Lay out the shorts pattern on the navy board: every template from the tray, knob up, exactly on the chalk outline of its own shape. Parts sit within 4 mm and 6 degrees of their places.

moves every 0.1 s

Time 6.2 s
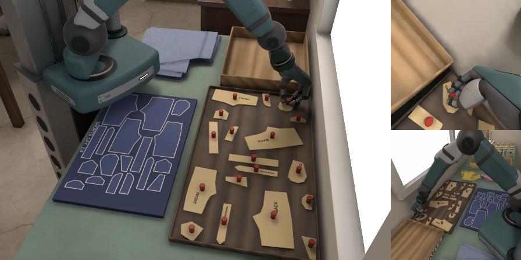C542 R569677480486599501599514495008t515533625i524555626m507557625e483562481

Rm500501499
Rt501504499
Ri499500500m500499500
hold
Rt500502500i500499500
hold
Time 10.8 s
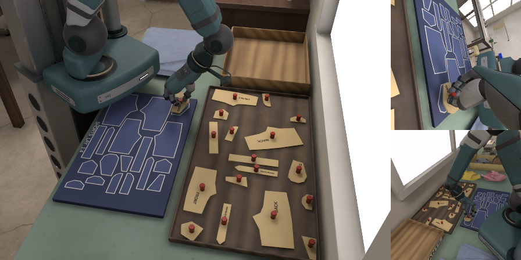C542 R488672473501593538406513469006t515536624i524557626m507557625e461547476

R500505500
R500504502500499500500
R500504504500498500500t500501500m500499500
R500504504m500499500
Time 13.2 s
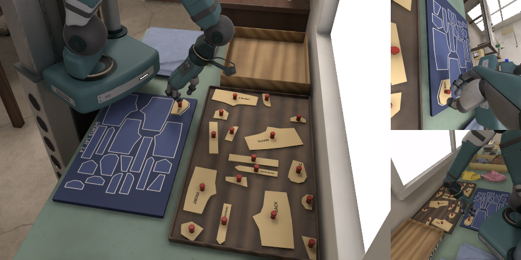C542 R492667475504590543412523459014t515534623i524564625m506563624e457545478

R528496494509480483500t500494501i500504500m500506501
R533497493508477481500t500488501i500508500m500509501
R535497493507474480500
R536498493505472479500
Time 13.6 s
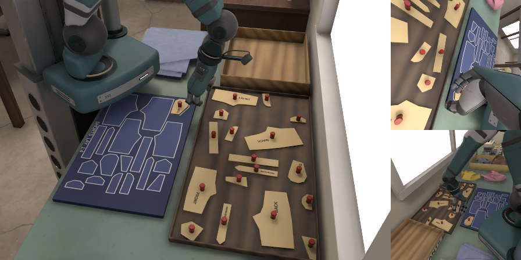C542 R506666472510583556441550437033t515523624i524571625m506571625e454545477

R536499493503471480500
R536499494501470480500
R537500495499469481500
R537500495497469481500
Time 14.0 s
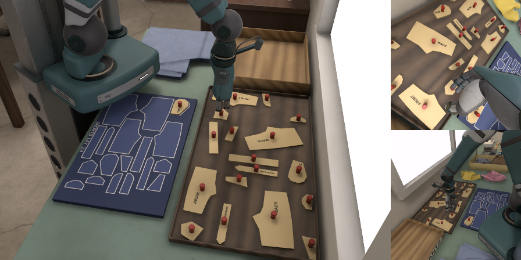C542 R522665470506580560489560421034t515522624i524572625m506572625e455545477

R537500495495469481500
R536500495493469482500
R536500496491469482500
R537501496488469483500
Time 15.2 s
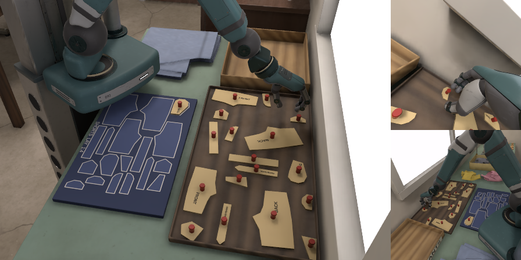C542 R566668463515599505595487473034t515522624i524572625m506572625e472554475

R517504500488488492500
R510504500493493495500
R505503500496497498500
hold
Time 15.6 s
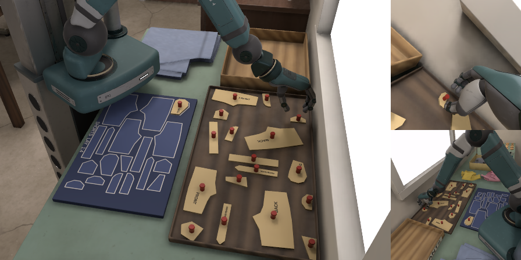C542 R570670463520598496596479483034t515522624i524572625m506572625e476556475

hold
hold
R500507501
R501513501
R501517500500500500500
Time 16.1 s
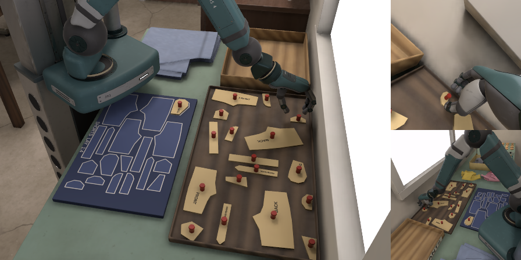C542 R570672463520598497596479483034t515522624i524572625m506572625e477558475

R500516500
R500512500
R499508500
R496504500
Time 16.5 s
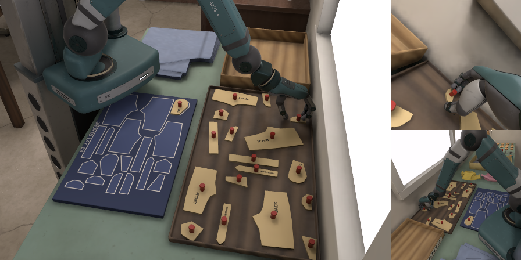C542 R570678463521598497596479483034t515522624i524572625m506572625e481561474

R492502501
R486502503
R480501504t499497501
R477501504t499495501
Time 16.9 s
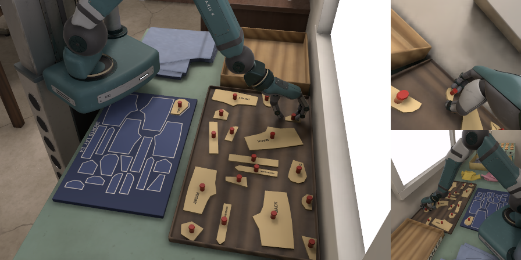C542 R565678464521598497596479483032t516525624i524572625m506572625e479559475

R477501504
R482502503500500500500t499494501
R488502502
R495501501t499494501
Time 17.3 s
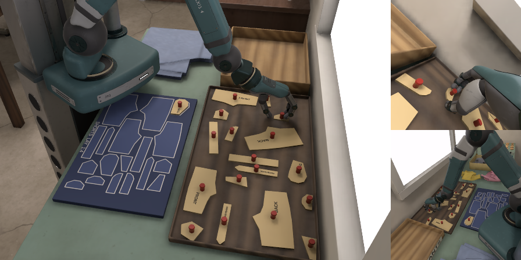C542 R558678465521598497596479483032t515525624i524572625m506572625e475556475

R500499500t499493501
R501496499
R500492499t500495500
R500486500t500500499
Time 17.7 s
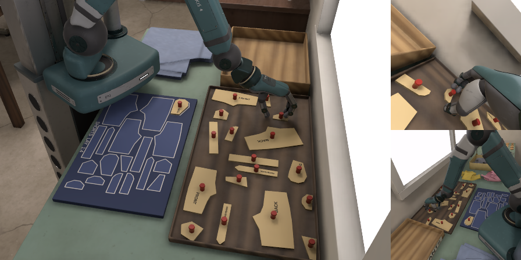C542 R558676465521598497596479483038t514518625i524572625m506572625e474555475

R500482500500500501500t501508499i500495500m500495500
R502487499501500505500t501513500
R504494498502500510500i500495500m500495500
R507497496503500516500t500504500i500495500m500495500
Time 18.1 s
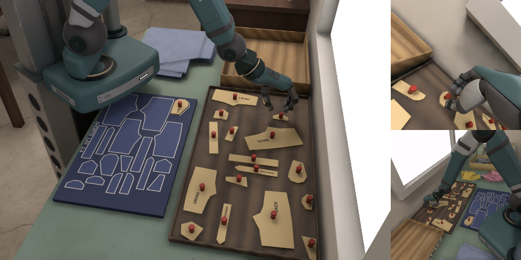C542 R558671465514599498598486483023t515528625i524567625m506567625e470553476

R508496495504501521500t500503500i500495500m500495500
R508496495504501523500t500506498i500497499m500497499
R508497496504500522500t500500499i500499500m500499500
R506498496503500519500t500506498i500497499m500497499
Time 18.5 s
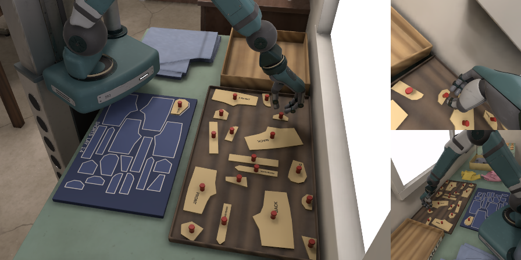C542 R561670463482598503597518482014t516533624i524563625m506563625e475556475

R504498497502500514500t500497501i500502501m500501501
R502499498501500508500t500503500i500499500m500498500
R501499499501500504500t501508498i499497499m500496498
Rt500499501i500499500m500501500
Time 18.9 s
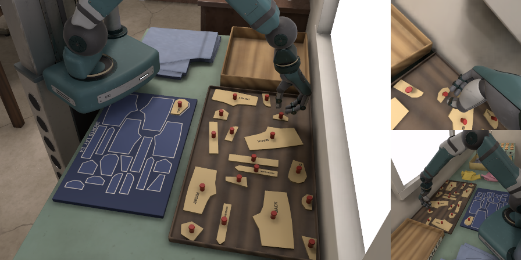C542 R561669462468595506593532483010t516535623i523562625m506560625e479559474

hold
hold
Rm500501500
R500501501
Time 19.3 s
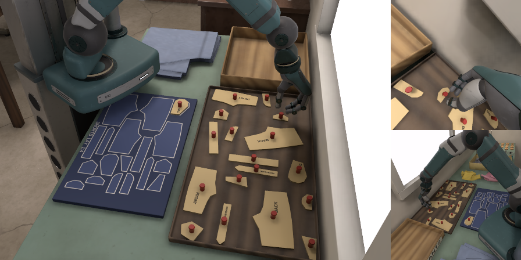C542 R561669462468595506593532483015t515532625i524562625m506563625e479559474

R500506504t500499500
R500512507500499500500
R500516506
R500516503
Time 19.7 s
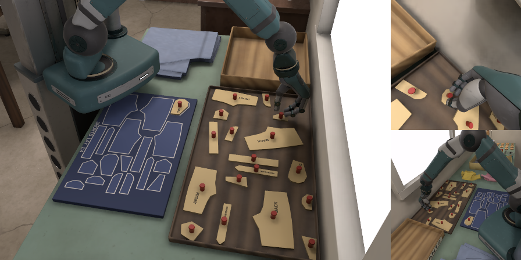C542 R561674465468595506593533484016t515531625i524562625m506563625e481561474

R500513500
R500508500
R500504500
hold
Rt500506500i500496501m500496501
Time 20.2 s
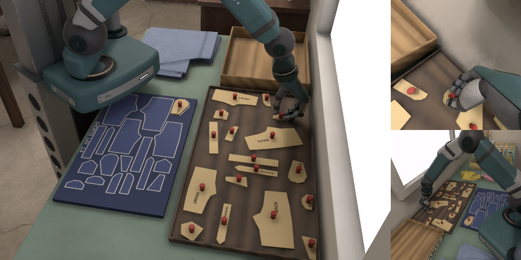C542 R562677465468595506593532484015t515531625i523561625m506563625e483562474

hold
R499502500t500504500i500496500m500495500
Rt500500499i500494499m500494499
Ri500499500m500494500
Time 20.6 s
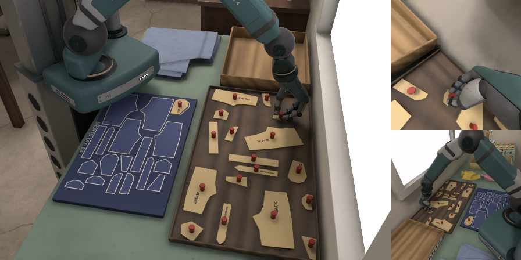C542 R562677465468595506593532484008t515533625i524556626m506557625e483563474

Rm500495500
Rt500505499i500501500m500501500
hold
hold
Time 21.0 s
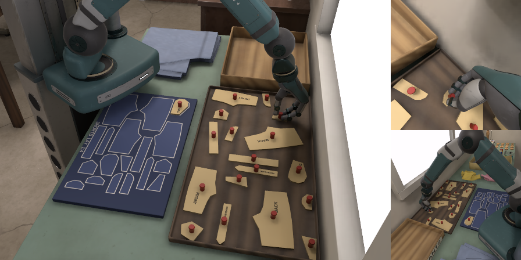C542 R561677465468595506593532484008t515533625i523555625m506556626e483563474

R500497500
R500492500
R500484500
R498478499
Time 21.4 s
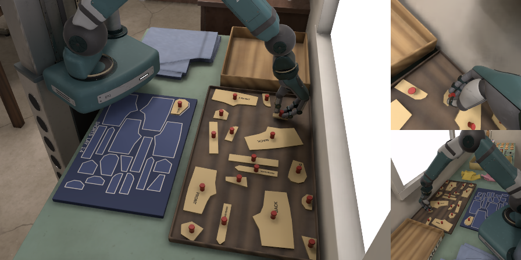C542 R561674465468595506593532484007t515534624i524557626m506557626e481561474

R489478494499498500500
R477483489498496500500
R463490482497494500500
R452496477496493501500
